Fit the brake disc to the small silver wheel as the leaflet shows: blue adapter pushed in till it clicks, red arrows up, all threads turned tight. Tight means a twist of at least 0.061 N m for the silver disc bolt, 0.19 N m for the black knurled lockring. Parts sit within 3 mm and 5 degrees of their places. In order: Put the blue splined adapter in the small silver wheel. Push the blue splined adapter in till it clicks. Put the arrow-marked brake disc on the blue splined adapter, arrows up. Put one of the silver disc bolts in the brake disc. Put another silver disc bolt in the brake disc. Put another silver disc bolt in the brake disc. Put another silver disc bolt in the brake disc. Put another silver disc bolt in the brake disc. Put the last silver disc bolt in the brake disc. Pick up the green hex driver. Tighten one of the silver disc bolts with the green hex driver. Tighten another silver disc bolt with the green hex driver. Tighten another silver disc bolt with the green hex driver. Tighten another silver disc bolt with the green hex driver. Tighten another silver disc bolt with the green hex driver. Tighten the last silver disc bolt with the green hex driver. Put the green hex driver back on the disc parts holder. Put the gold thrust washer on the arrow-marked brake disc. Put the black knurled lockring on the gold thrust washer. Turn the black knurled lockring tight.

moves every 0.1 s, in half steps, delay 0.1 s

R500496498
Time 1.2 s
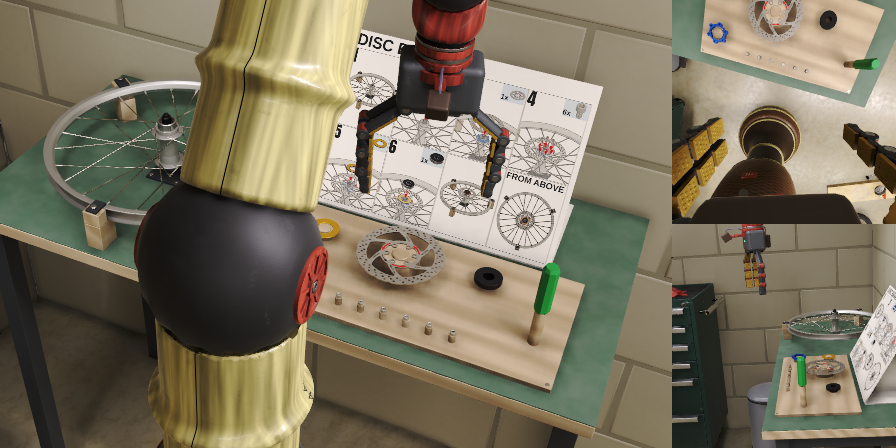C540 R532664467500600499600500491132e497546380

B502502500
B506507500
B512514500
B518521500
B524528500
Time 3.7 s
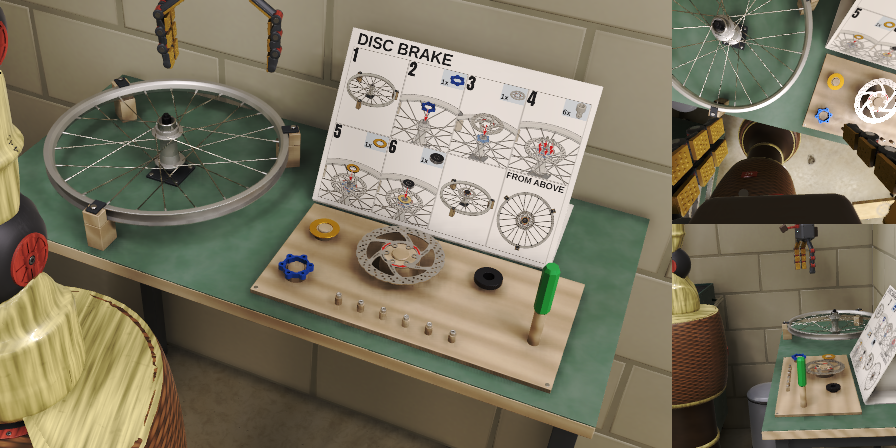C540 R464664535500600499600500491132e430545449

hold
R505510495500504500460
R513524486500506500460
R525548474500512500460
R535564466500516500500
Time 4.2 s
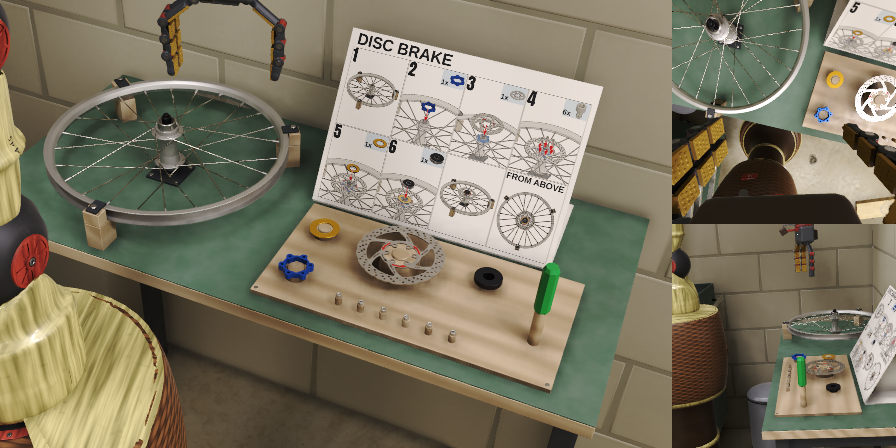C540 R466668534500600499599500488130e430546450

R545582460500520500460
R549592457502522498460
R550598455502524498460
R550598453500524498460
R552596453500524498468
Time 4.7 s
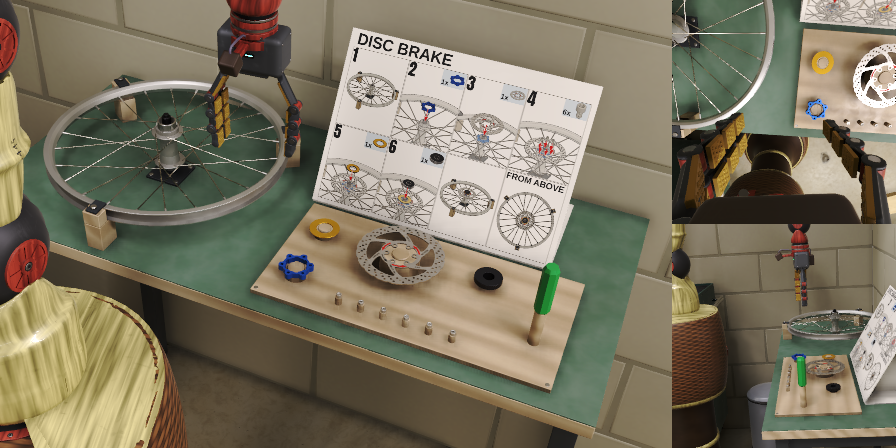C540 R478691524499600500595501469089e438551455

R552596453500524498500
R550594455500524498500
R545590458500522498500
R535578466500516498500
R523564476500512498500
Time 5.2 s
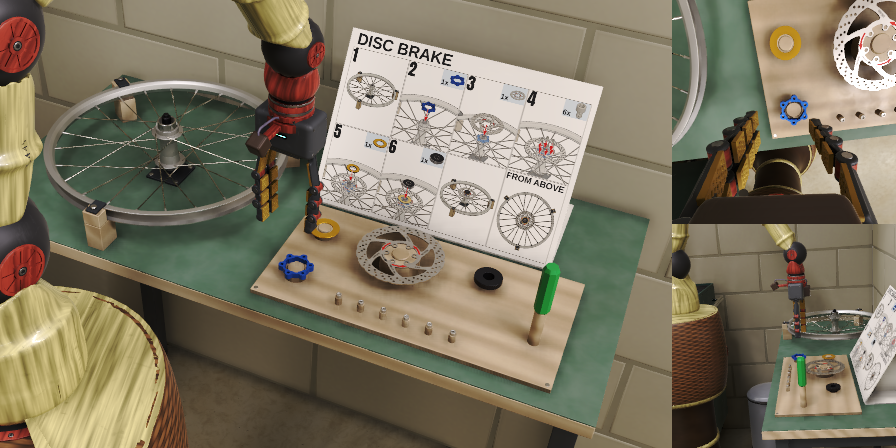C540 R491717513499600499586501449062e453563464

R511546488
R503532494
R500514498
hold
hold
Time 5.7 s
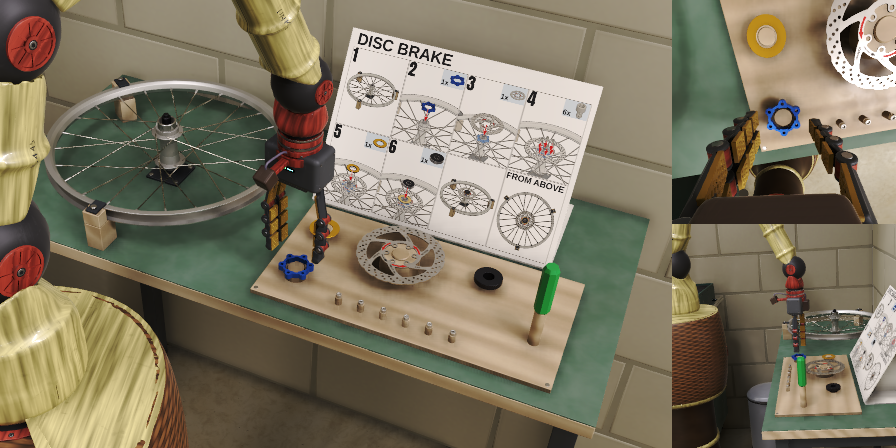C540 R493725511500600499585500447062e457567467

hold
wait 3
R494494497
hold
hold
hold
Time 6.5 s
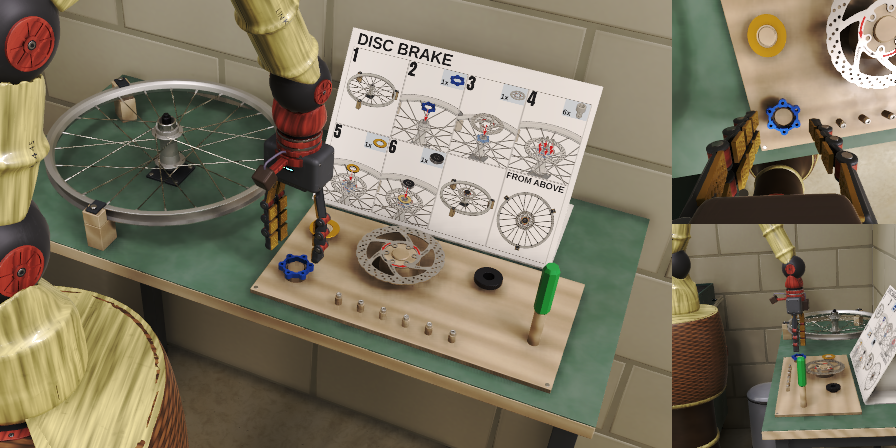C540 R492724511500600500585500447062e457567467

hold
R498508500
R498518500
R498528500
R500528502
R498526500
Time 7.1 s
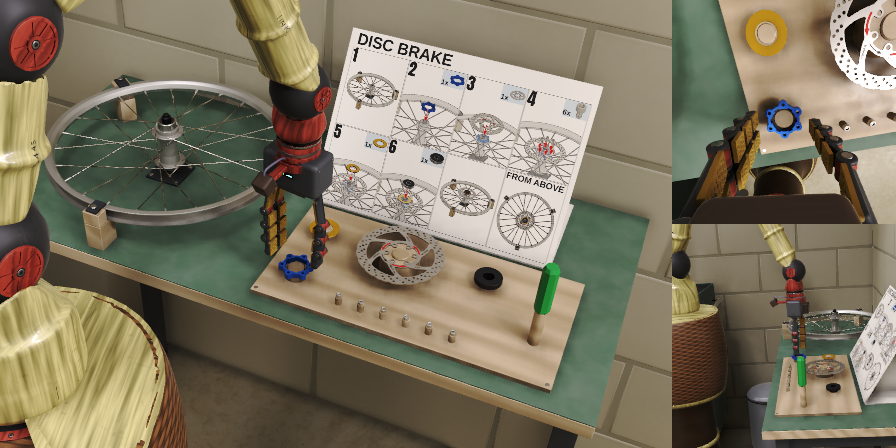C540 R492728511500600499585500447062e458569469

R498522500
hold
R498502498
hold
R496498497500498500472
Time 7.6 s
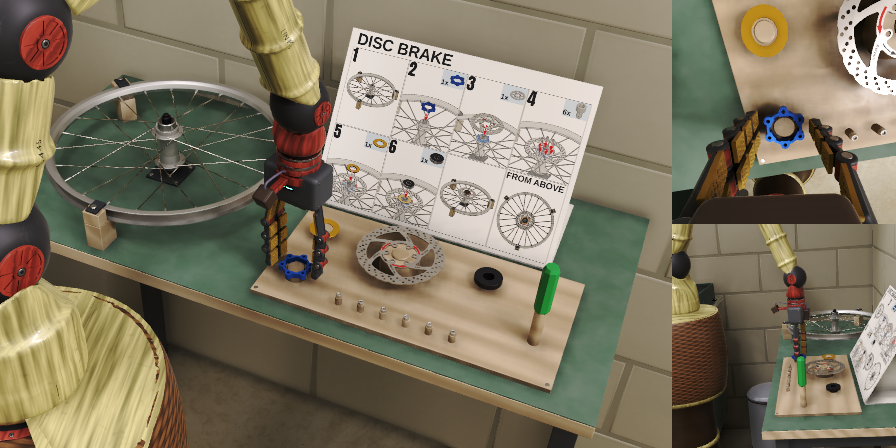C540 R492733512500600499585500447062e460572471

hold
hold
hold
hold
R498496498
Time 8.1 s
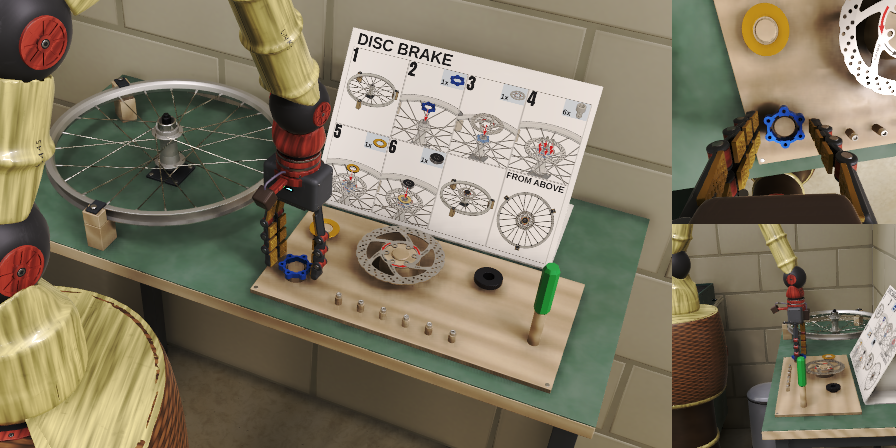C540 R492733512500600499585500448060e460572471

hold
hold
hold
hold
hold
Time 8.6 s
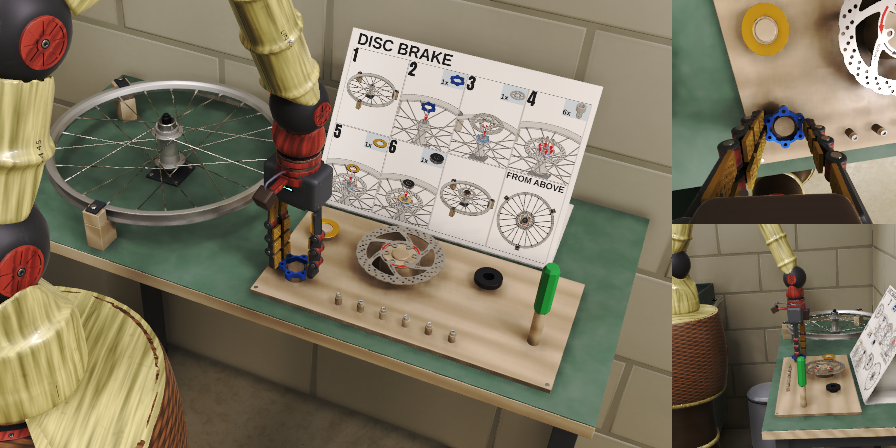C540 R492733511500600499585500448047e460572471

hold
R498480498
R498460500
R495434503502502498500
R486420511500504500500
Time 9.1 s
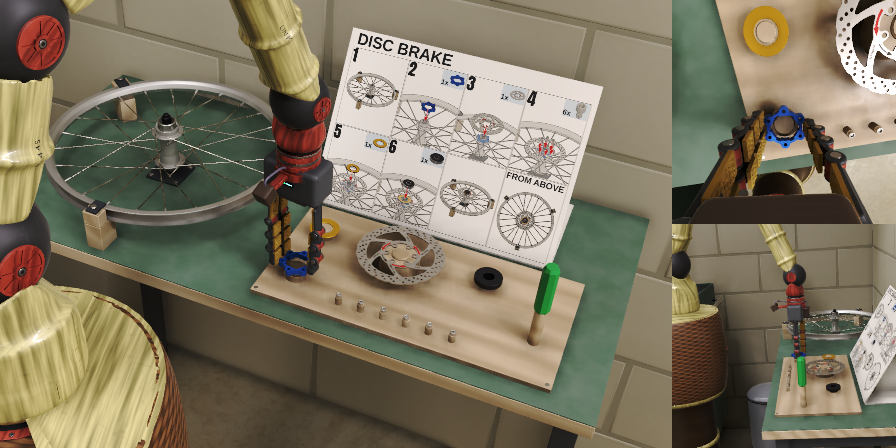C540 R492730512500600500585500448047e459570470

R464422538500506500500
R443436564498510502500
R426450585500514500500
R418458594500516502500
R416466596502516502500
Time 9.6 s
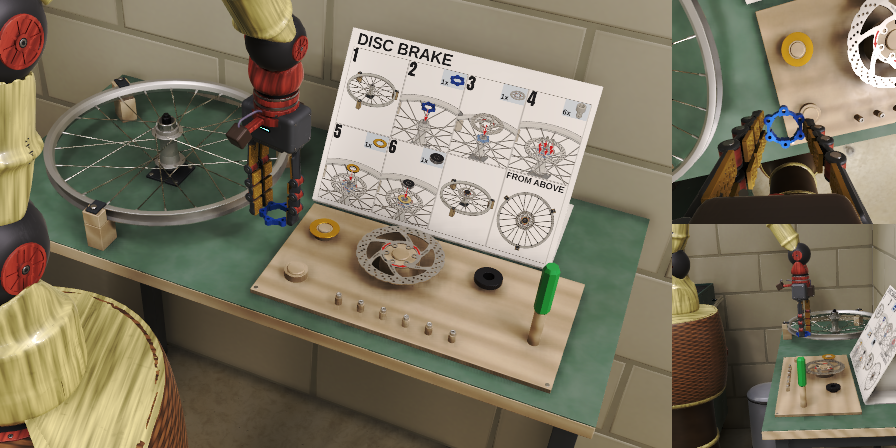C540 R480713525501600499580499441047e445562469

R416470596502516502500
R414472595502514500500
R414472597502514500500
R414474597502516502500
R416476598502516502500
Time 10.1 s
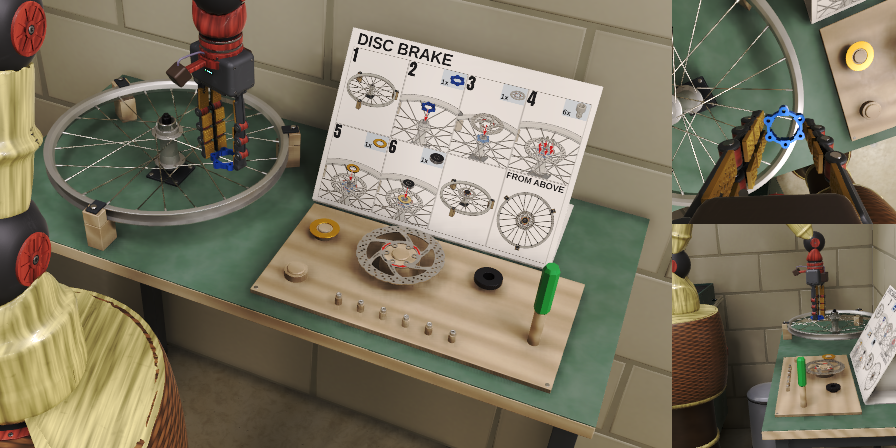C540 R461707547501600499573499431047e437563476

R416480598502516502500
R416484596502516502500
R424490587502516500500
R434498575502512500500
R456508548502508500500
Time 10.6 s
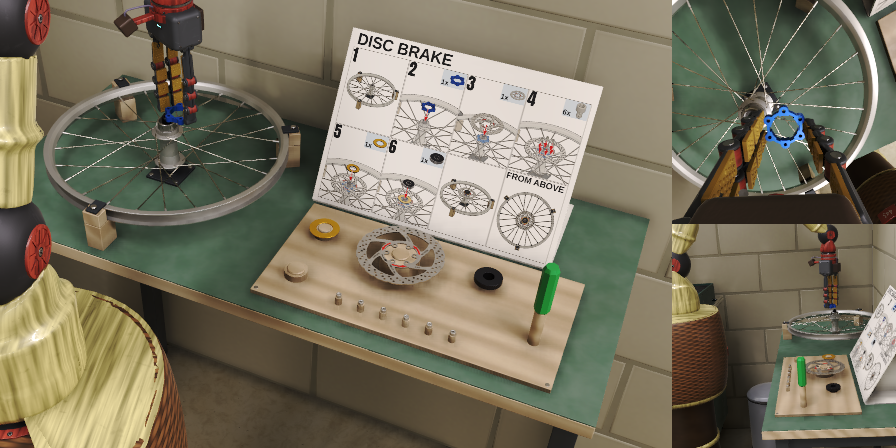C540 R440702572501600499562499422047e428569489

R479516524
R497512507504502503500
hold
hold
R501496496
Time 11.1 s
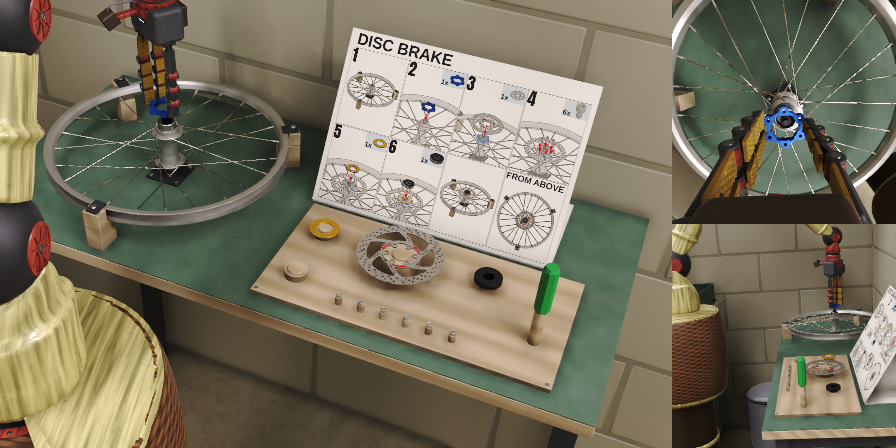C540 R434705579500600500559500419047e425573494

hold
hold
hold
R505496497
hold
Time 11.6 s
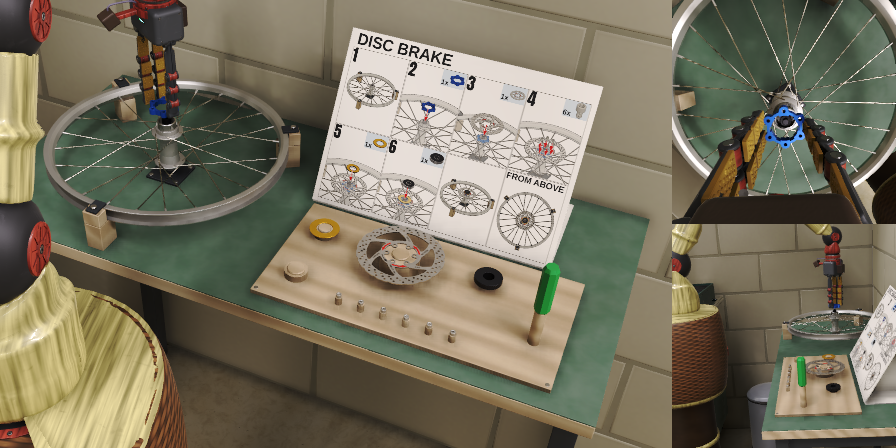C540 R434705579500600500559500419047e425573494

hold
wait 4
R502504498
R502512498
R502518498
R502518498
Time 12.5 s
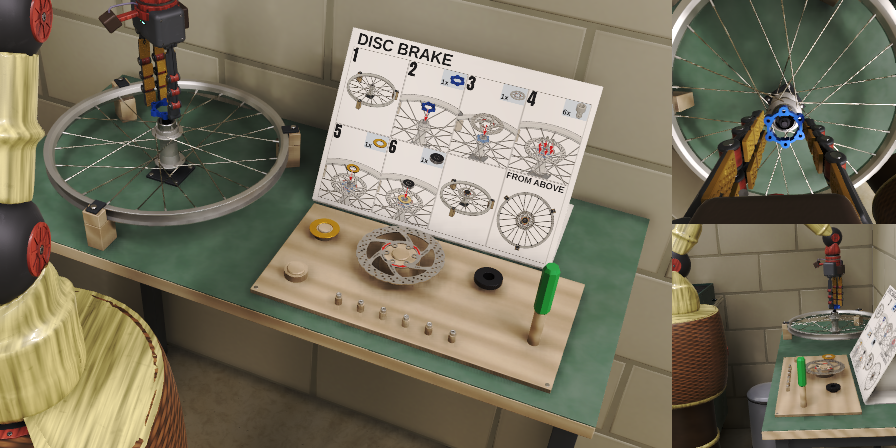C540 R435707579500600500559500419047e425574494

R501518496
R501516496
R501512496
R502510498
hold
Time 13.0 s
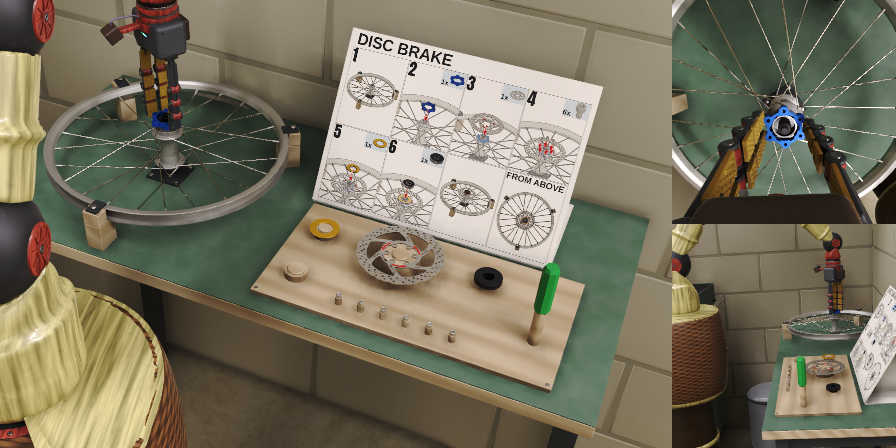C540 R435712579500600500559500419047e426576496

R502502498
hold
hold
R502502498500500500510
R502502498500500500508
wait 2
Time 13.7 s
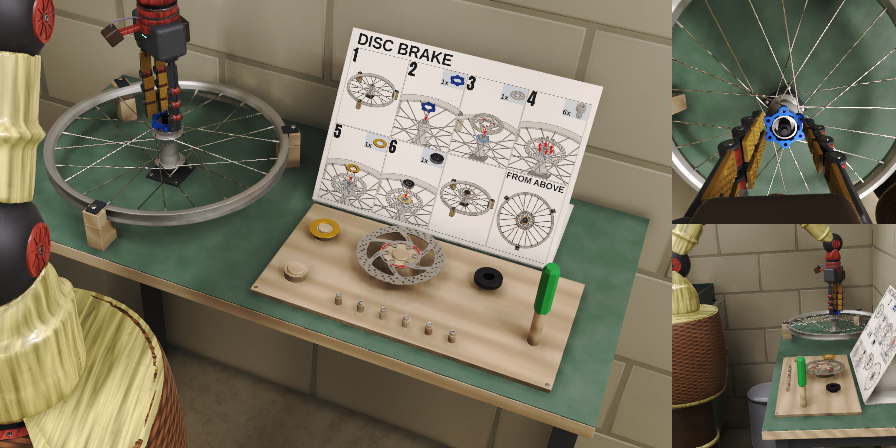C540 R435712579500600500559500419047e426577497

hold
hold
R501490496
R501482496
R501476496
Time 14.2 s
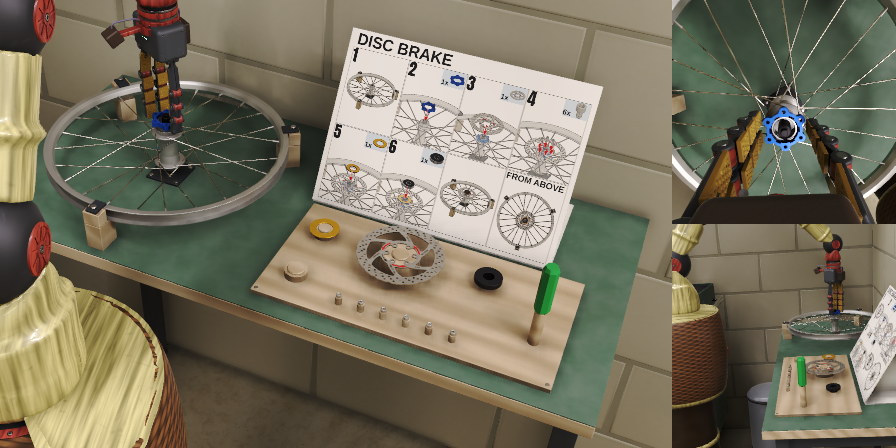C540 R435712579500600500559500419055e426576496

R501474496
R501480496
hold
hold
R502498498500500500478
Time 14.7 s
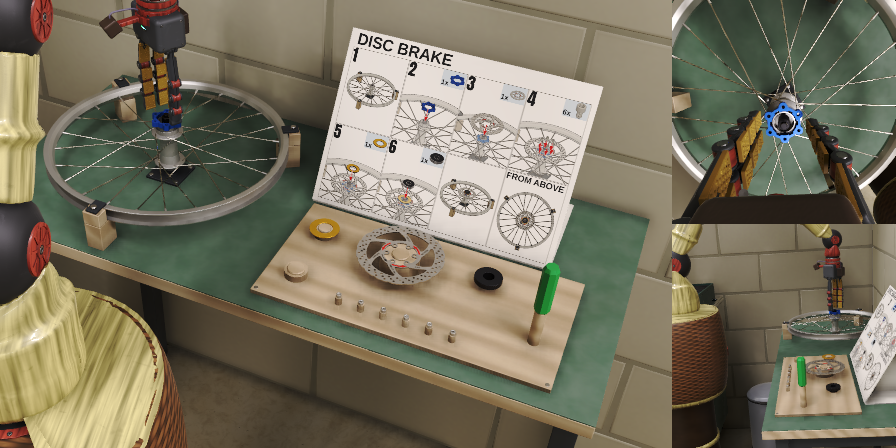C540 R435708579500600500559500419055e425575495

hold
hold
hold
hold
hold
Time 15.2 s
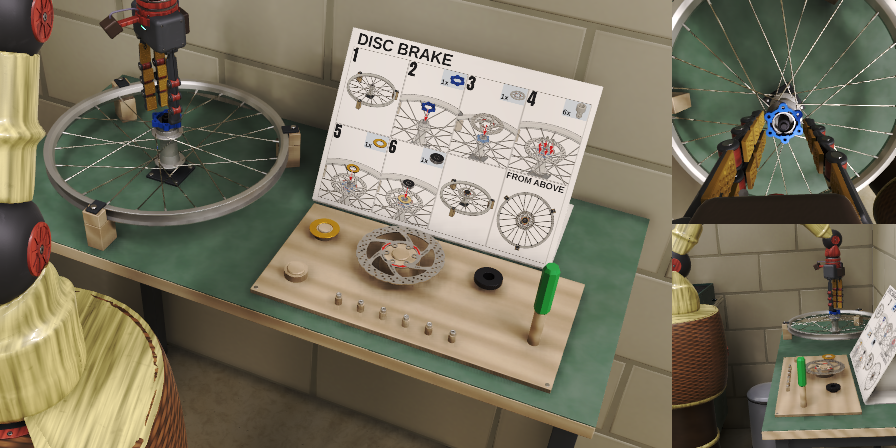C540 R435709579500600500559500419040e426575495

hold
hold
R500498498
R500504498
R500510498
R501516496
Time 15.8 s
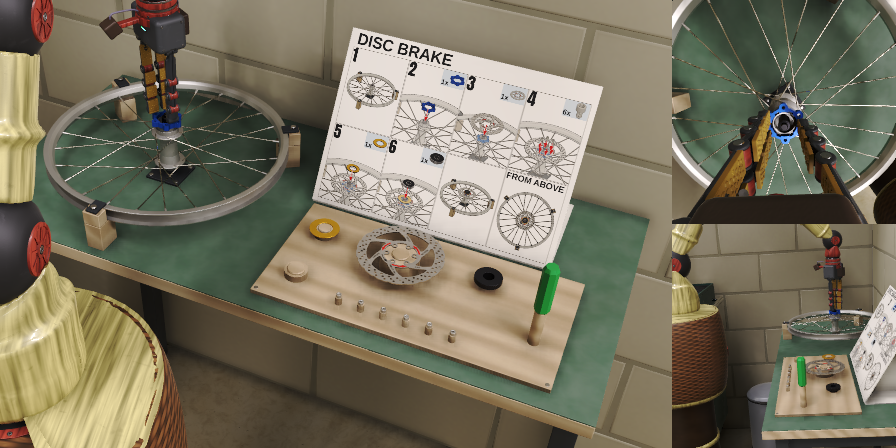C540 R435709579500600500559500419033e425575495

R501516496
R503518496
R502526498
R502530498
R502530498
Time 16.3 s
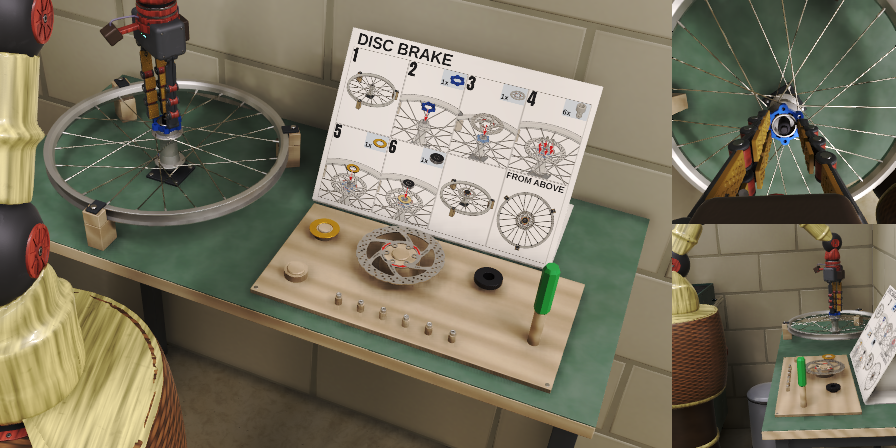C540 R435712579500600500559500419033e426577496

R502498500
hold
hold
hold
hold
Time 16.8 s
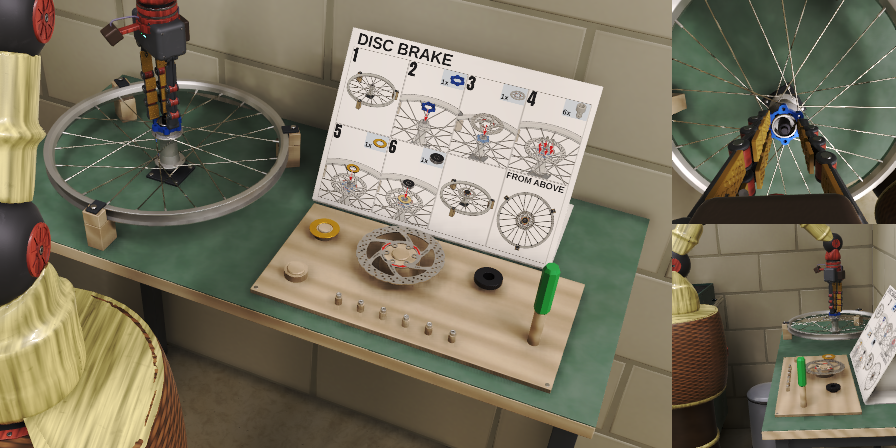C540 R435712579500600499559500419033e426577497

R502480498
R507464495502498500540
R531450479502496500540
R559452459500492500540
R589470442500486500540
R605492431500482500540
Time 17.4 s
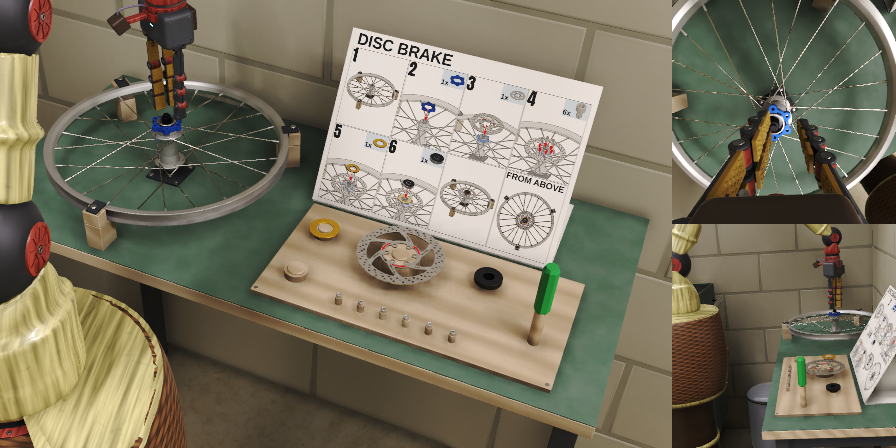C540 R442703574500600500562500422035e430570489

R614510427500482500540
R614512428500482500540
R612518426498480498540
R612520426498480498540
R612522426500482498536
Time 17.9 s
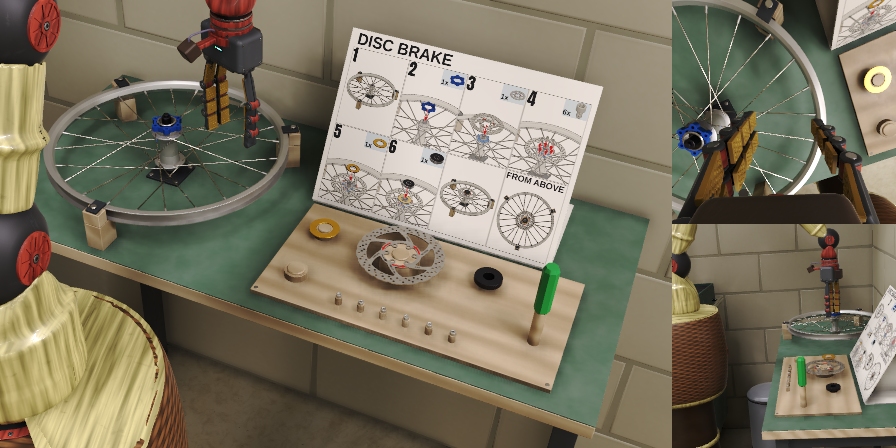C540 R471707556499600501575501434076e444568481

R612520426500482498500
R610522426498482498500
R612522428498482498500
R612524428500482498500
R610524428500482498500
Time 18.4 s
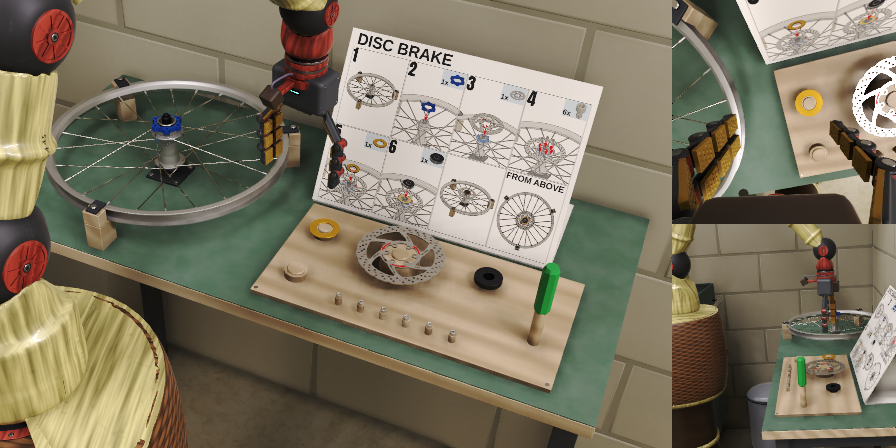C540 R496712540499600501584502445108e456569476

R608524427498482498500
R605522431499482496500
R591524440499486496500
R570526453498488498500
R540530471
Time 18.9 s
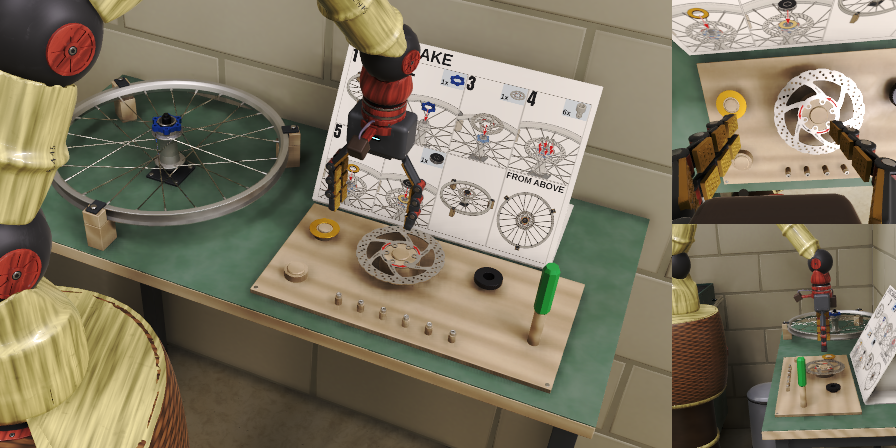C540 R524719523499600501591502459108e471575470

R517530487
R503518496
R498504500
R498496500
hold
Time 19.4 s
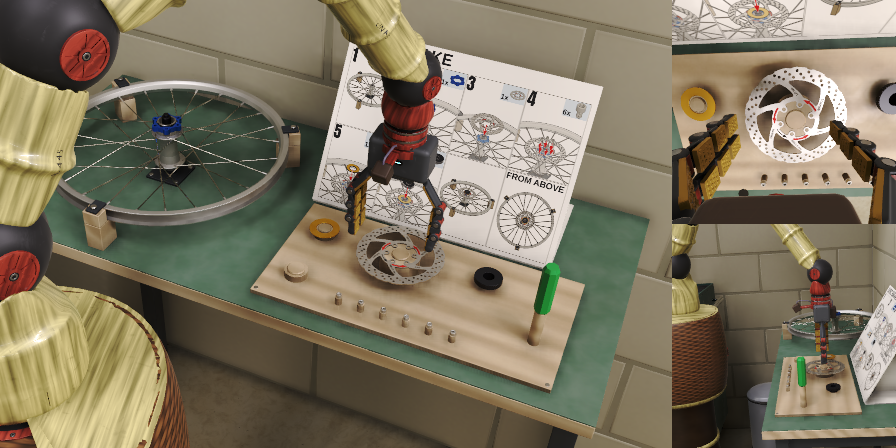C540 R529725519499600500592501461108e476579470

hold
hold
hold
R496496499
R494494499
hold
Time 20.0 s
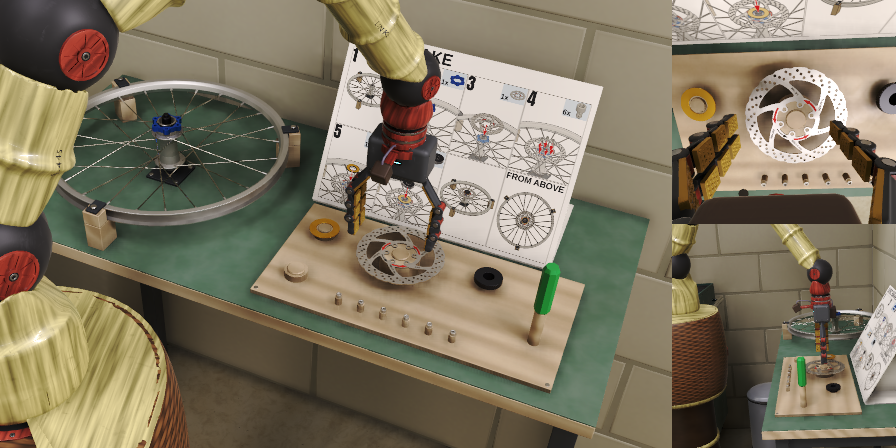C540 R529725519499600500592501461108e476579470

hold
R498498498
hold
R498504498
R498514500
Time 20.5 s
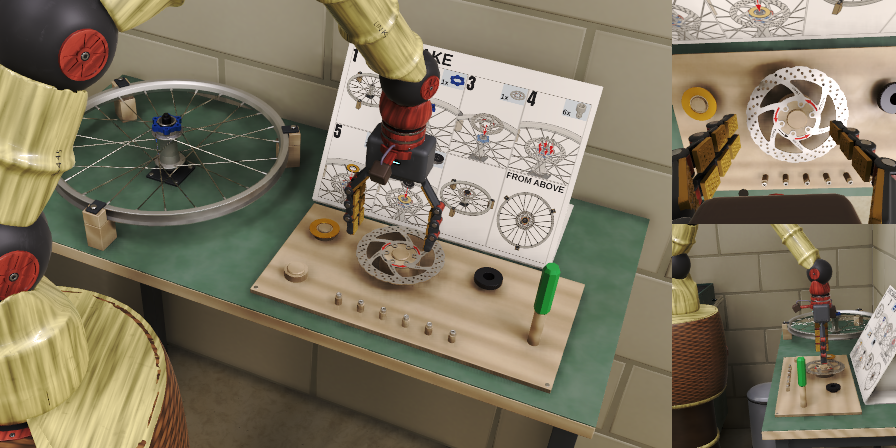C540 R529725519499600500592501461108e476579470

R498524500
R498528500
R498526500
R498522500
R498514498
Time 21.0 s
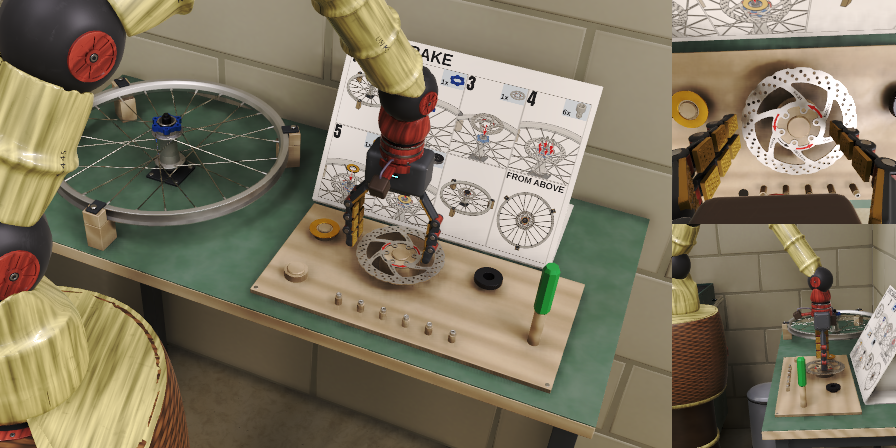C540 R529732520499600500592501461108e478583472

hold
R498498498
hold
R498498500502498500484
hold
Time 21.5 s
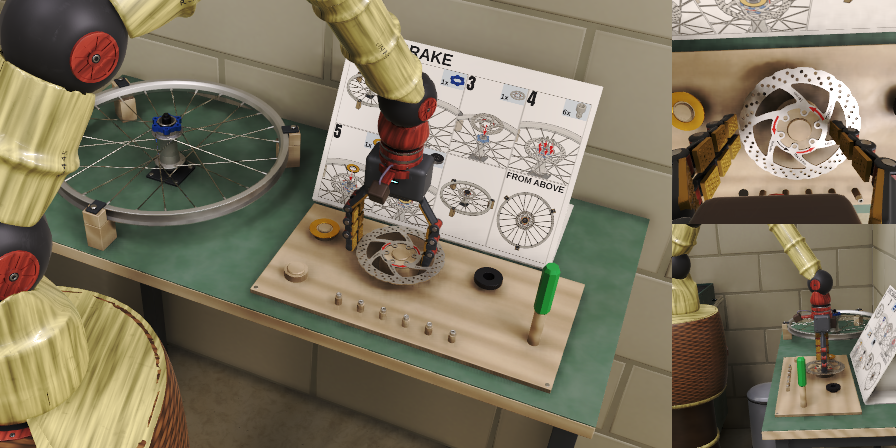C540 R529734519499600500592501461108e479584473

R498496498500500498500
hold
hold
hold
hold
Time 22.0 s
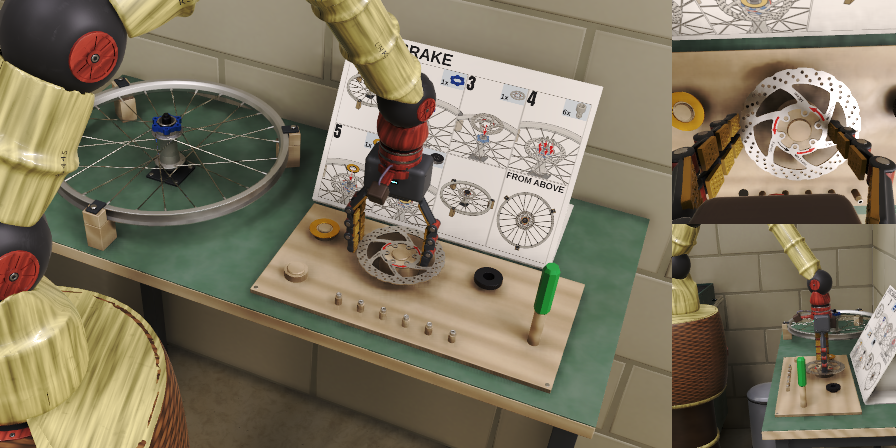C540 R529734519500600501592500462102e478584473

hold
hold
hold
R498480498
R496460497
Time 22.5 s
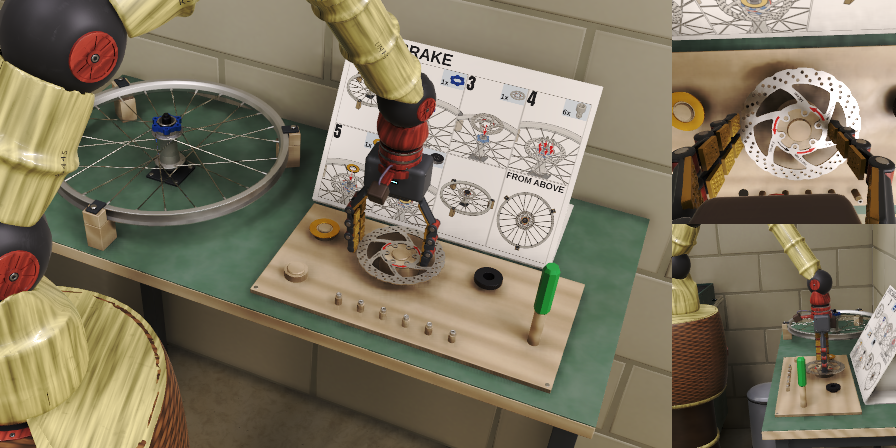C540 R529734519500600500592500462102e478584473

R496430501
R487416506
R459424525500504502500
R426446545500506502500
R400466562498506500500
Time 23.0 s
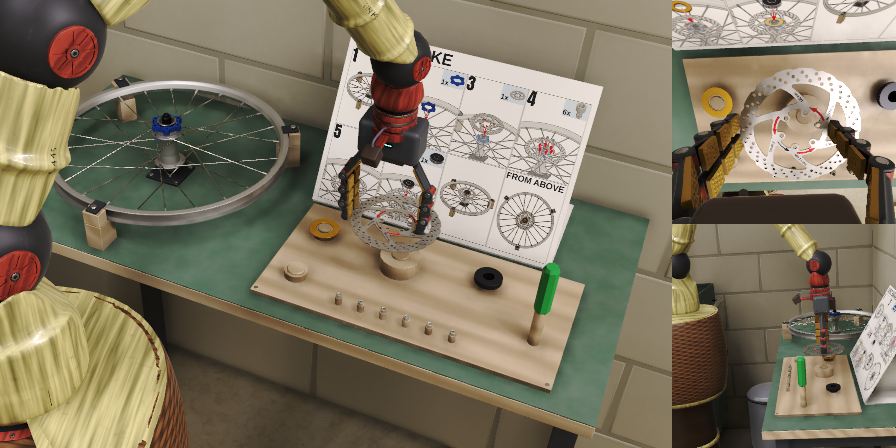C540 R524718522499600501592501460102e472575469

R390472570500506500500
R387476570500508502500
R389476568502510502500
R389476568502510502500
R387478568502508502500
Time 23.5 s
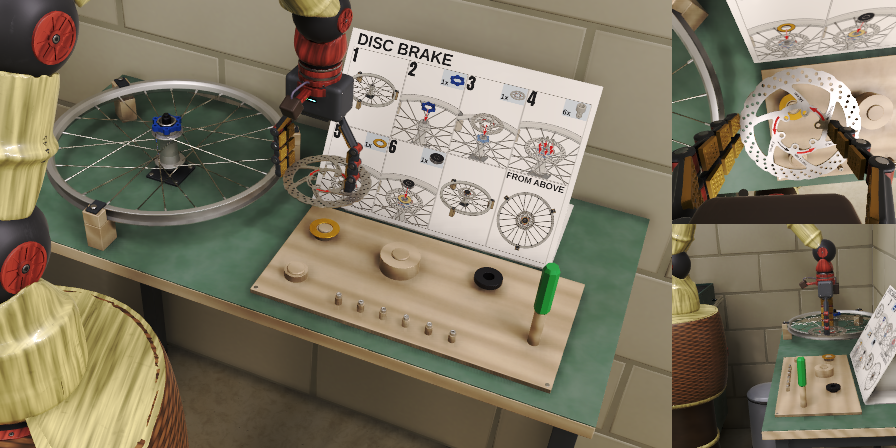C540 R494712542500600500588500453102e454569477

R387476570502508502500
R387476570502508502500
R386476572502508500500
R386478572502508500500
R386482572502508502500
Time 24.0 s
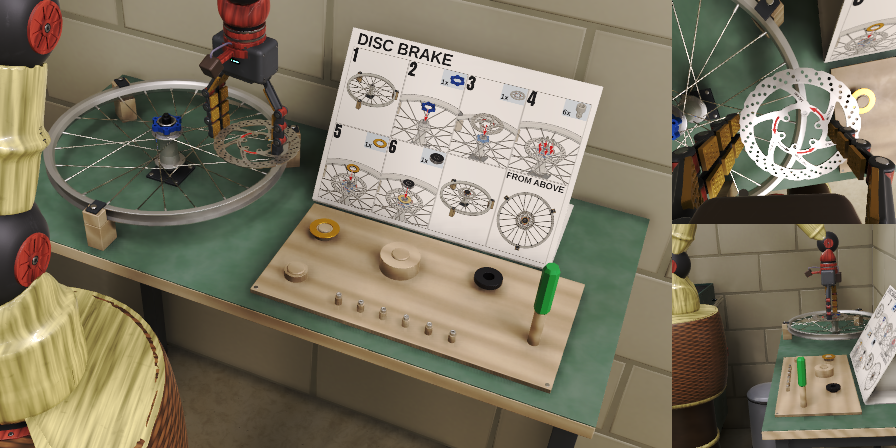C540 R465707560501600500585499447102e439568483

R389486570502508502500
R389490570502508502500
R391492568502508502500
R403498560502508502500
R421506550502506502500
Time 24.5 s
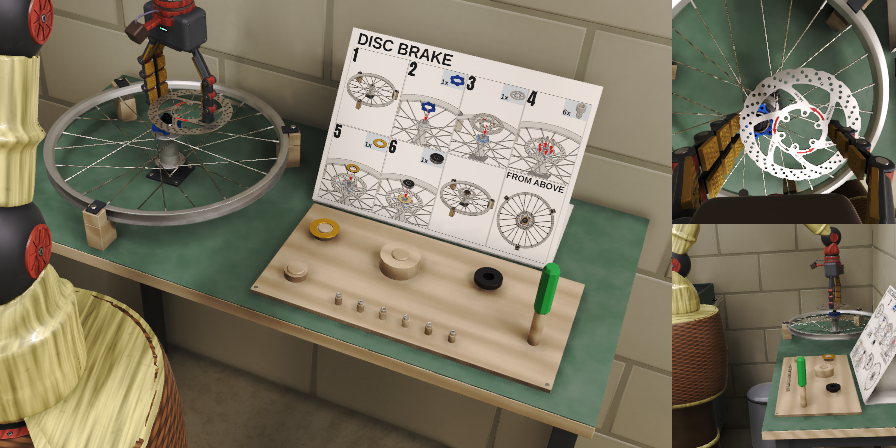C540 R438706577501600500580499440102e426573492

R451514531
R479522514
R498516502
hold
hold
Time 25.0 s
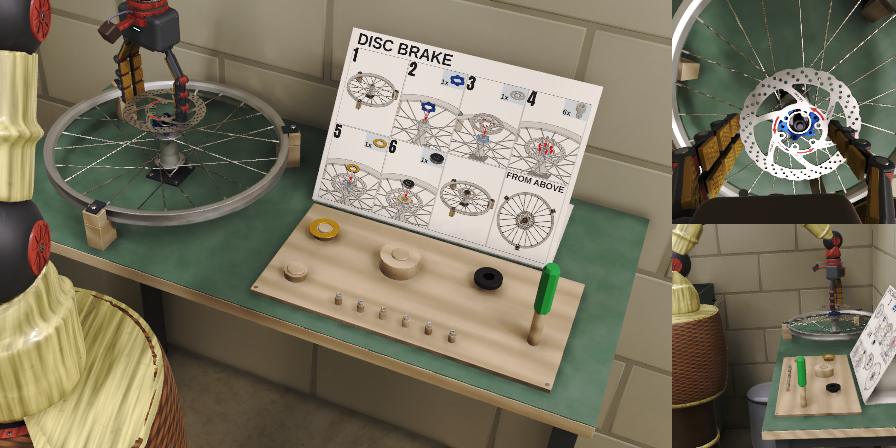C540 R431710582500600501580501440102e424577496

hold
hold
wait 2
R505496497
hold
R505496497
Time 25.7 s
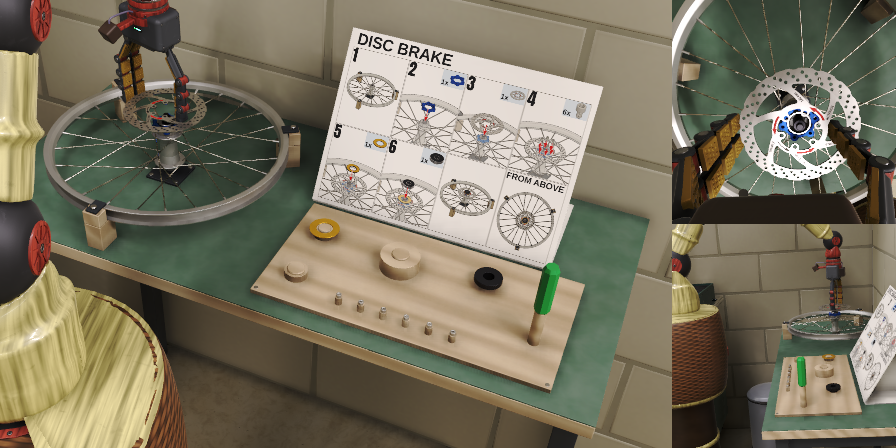C540 R431710581500600501580501440102e424577496

hold
hold
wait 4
R500504498500502500500
R500514498
R500522498
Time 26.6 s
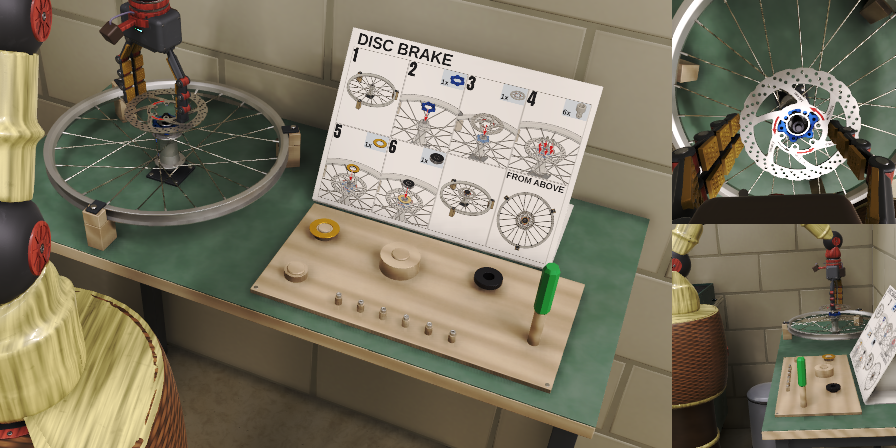C540 R431711581500600500579501439102e424577496

R500520498
R500516498
R500510498
hold
hold
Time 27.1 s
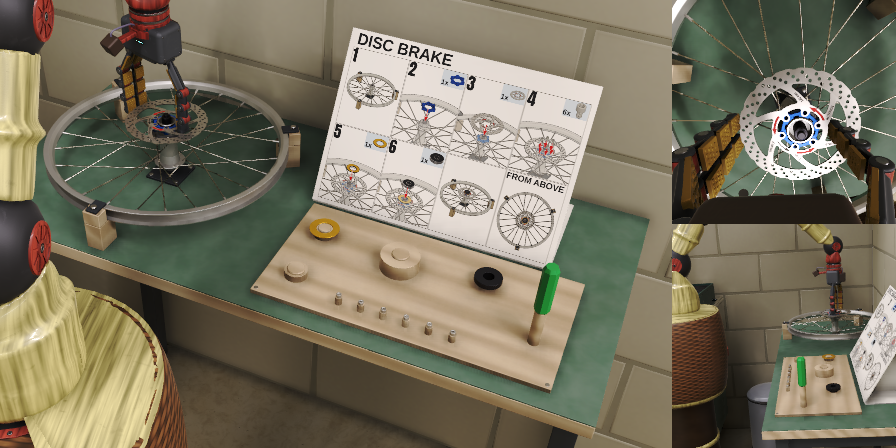C540 R431716582500600500579500439102e424580499

R503500496500502500510
R503500496500502500506
hold
hold
hold
